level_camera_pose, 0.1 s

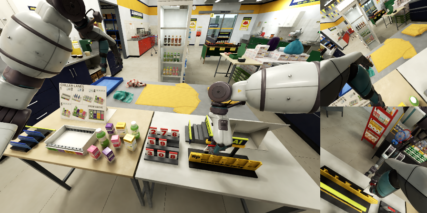R 251 448 293, 1 99 13, -14 13 -98, 0, tips 21 48 153, 31 67 156, 5 70 154. L -244 161 567, 0 100 0, -22 0 -98, 119, tips 22 14 152, 30 -130 154, 6 -130 154. Base. Camera 641, 0 60 80, 100 0 0
R563612323501599513486513402000t500500500i500500500m500500500 L439540392500600500478500402119t500500500i500500500m500500500 B500500500

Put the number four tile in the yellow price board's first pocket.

R563617325501599513486513402000t502518494i499486495m500495498
